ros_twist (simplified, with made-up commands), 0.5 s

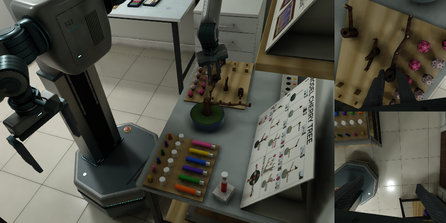R 382 -399 288, 0 0 -100, 0 -100 0, 128. L 495 339 48, 4 18 -98, -71 -69 -15, 25. Camera 950 -577 868, -46 54 -71, 82 55 -11

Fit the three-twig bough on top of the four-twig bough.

right_twist: {linear: {x: 0.000, y: 0.000, z: 0.000}, angular: {x: 0.00, y: 0.00, z: 0.00}}
right_gripper: {position: 0.128}
left_twist: {linear: {x: 0.017, y: -0.075, z: 0.172}, angular: {x: -0.14, y: 0.00, z: -0.74}}
left_gripper: {position: 0.000}
